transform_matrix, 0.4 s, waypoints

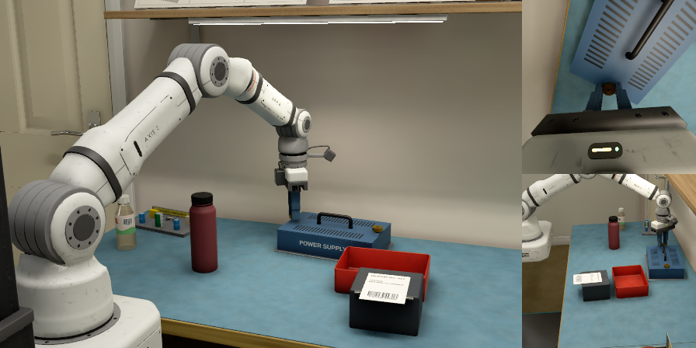R 737 -148 73, 1 0 -100, -88 -48 0, 23. Base. Camera -681 -627 546, 90 36 -24, 37 -93 -2
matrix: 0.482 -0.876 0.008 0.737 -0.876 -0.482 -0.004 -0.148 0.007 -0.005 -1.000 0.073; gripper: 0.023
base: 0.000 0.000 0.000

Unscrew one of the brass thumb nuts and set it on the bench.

matrix: 0.887 -0.462 0.009 0.737 -0.462 -0.887 0.001 -0.147 0.008 -0.005 -1.000 0.073; gripper: 0.034
